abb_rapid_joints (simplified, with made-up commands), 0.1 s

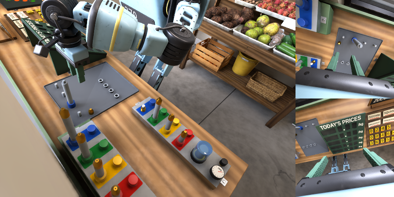R joints 139 38 -77 97 115 -114 67, 439 -193 374, 0 0 -100, 0 -100 0, 110. L joints 114 35 -76 81 88 -104 47, 576 230 186, 0 0 -100, 4 -100 0, 36. Torso joints 432. Base. Camera 739 676 575, -53 -43 -73, -72 68 12
T_ROB_R: MoveAbsJ [139.1,38.2,-76.9,97.2,115.4,-114.5,67.0], v10, fine, tool0;
T_ROB_R: g_MoveTo 110.0;
T_ROB_L: MoveAbsJ [113.7,35.4,-76.3,80.8,87.9,-103.6,47.2], v10, fine, tool0;
T_ROB_L: g_MoveTo 35.9;
Set_torso [432.4];
Set_base [0.0,0.0,0.0];

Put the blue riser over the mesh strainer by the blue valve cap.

T_ROB_R: MoveAbsJ [139.2,38.2,-76.8,97.2,115.4,-114.5,67.0], v10, fine, tool0;
T_ROB_L: MoveAbsJ [114.5,28.0,-78.6,72.1,87.1,-101.3,53.0], v400, fine, tool0;
